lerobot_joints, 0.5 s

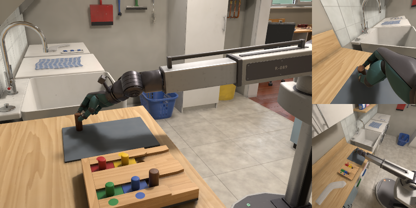R joints 3 85 228 -38 -37 108, 936 -97 940, 70 21 -68, 29 -96 0, 6, tips 15 30 122, 15 66 123, 6 36 87, -8 31 78, -18 32 70. Torso joints 632. Base. Camera 874 807 1339, -21 -90 -38, -97 23 0
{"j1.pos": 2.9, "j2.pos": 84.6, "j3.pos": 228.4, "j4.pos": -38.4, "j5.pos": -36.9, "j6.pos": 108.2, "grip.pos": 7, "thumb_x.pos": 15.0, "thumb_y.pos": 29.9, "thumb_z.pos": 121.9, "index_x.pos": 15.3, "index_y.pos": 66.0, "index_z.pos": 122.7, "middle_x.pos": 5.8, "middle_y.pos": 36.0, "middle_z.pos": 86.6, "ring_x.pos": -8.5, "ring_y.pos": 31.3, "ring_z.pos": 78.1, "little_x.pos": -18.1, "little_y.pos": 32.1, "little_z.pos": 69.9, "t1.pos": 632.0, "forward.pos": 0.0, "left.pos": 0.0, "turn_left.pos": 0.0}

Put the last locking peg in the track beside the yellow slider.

{"j1.pos": 2.9, "j2.pos": 85.2, "j3.pos": 228.0, "j4.pos": -38.0, "j5.pos": -37.4, "j6.pos": 107.7, "grip.pos": 0, "thumb_x.pos": 17.2, "thumb_y.pos": 48.1, "thumb_z.pos": 115.4, "index_x.pos": 18.3, "index_y.pos": 48.0, "index_z.pos": 118.7, "middle_x.pos": 6.8, "middle_y.pos": 32.1, "middle_z.pos": 78.8, "ring_x.pos": -8.3, "ring_y.pos": 29.6, "ring_z.pos": 71.5, "little_x.pos": -16.0, "little_y.pos": 30.0, "little_z.pos": 62.2, "t1.pos": 632.0, "forward.pos": -0.1, "left.pos": 0.0, "turn_left.pos": 0.0}
